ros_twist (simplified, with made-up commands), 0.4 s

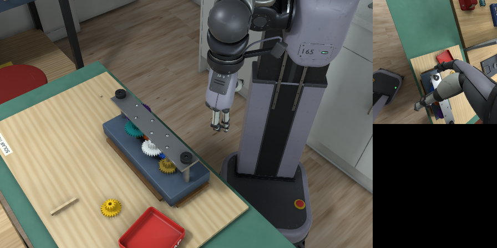R 439 -226 1180, -51 22 -83, 77 -30 -56, 81, tips 13 -11 103, 20 89 104, 5 90 105, -8 34 55. Base. Camera 1004 -264 1730, -67 -6 -74, -10 99 1

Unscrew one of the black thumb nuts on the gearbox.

twist: {linear: {x: -0.087, y: -0.066, z: -0.138}, angular: {x: -0.54, y: 0.43, z: -0.51}}
gripper: {position: 0.081}
thumb: {thumb_x: 0.000, thumb_y: 0.000, thumb_z: 0.000}
index: {index_x: 0.000, index_y: 0.000, index_z: 0.000}
middle: {middle_x: 0.000, middle_y: 0.000, middle_z: 0.000}
ring: {ring_x: 0.000, ring_y: 0.000, ring_z: 0.000}
cmd_vel: {linear: {x: 0.000, y: 0.000}, angular: {z: 0.000}}
